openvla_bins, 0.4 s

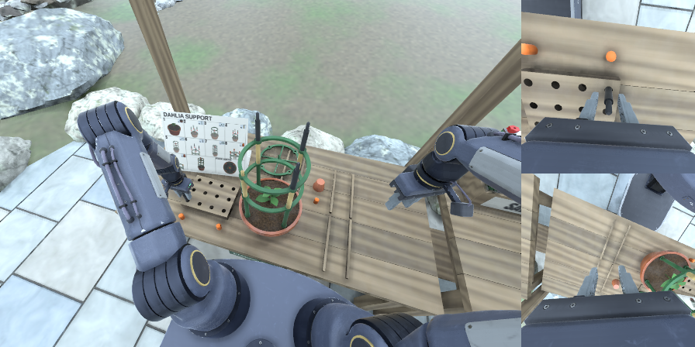R 365 79 554, 0 58 82, -99 13 -9, 38. L -337 97 932, 0 59 81, -96 -23 16, 36. Base. Camera 900, 0 -58 -81

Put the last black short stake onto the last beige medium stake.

128 128 128 128 128 128 88 128 139 143 128 128 128 83 128 128 128
